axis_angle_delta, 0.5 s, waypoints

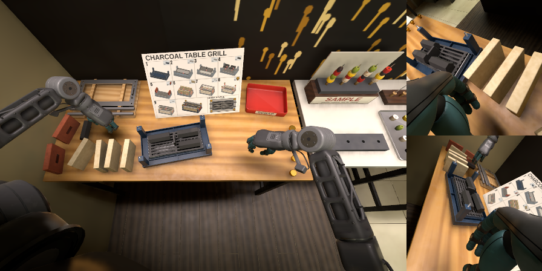R 515 3 163, 2 2 -100, -17 99 1, 20, tips 15 29 124, 24 65 125, 6 64 125, -10 40 66. L 256 583 117, -9 30 -95, -26 91 31, 46, tips 15 -16 125, 24 -77 126, 6 -77 126, -10 -40 65. Base. Head 35 66. Camera 208 34 824, 33 23 -91, 58 -81 0

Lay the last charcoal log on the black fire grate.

right position: 0.0 0.0 0.0; gripper: 2.0; thumb: 0.0 0.0 0.0; index: 0.0 0.0 0.0; middle: -0.1 0.0 0.0; ring: 0.0 0.0 0.0
left position: -6.0 12.7 -5.8; rotation: 0.00 -0.02 1.00 21.7; gripper: 4.6; thumb: 0.0 0.0 0.0; index: 0.0 0.0 0.0; middle: 0.0 0.0 0.0; ring: 0.0 0.0 -0.1
base: 0.0 0.0 0.0
